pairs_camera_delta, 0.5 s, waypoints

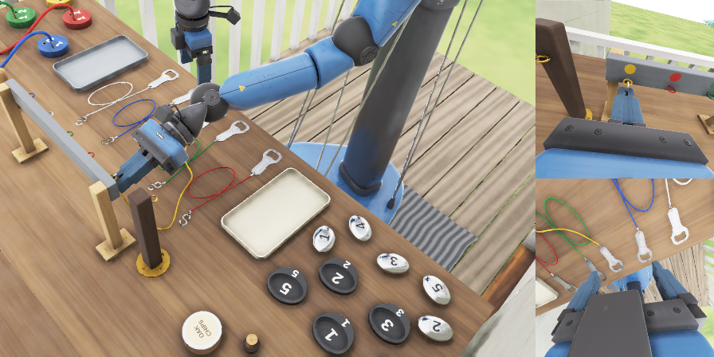R -166 -246 1099, -8 63 78, -46 -71 53, 94. L -266 7 865, -70 68 -22, -70 -59 40, 3. Camera 833, 8 -63 -78

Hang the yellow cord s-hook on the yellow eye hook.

R: position x=+0 y=+0 z=+0 | L: position x=+0 y=+0 z=+0 grip=+15
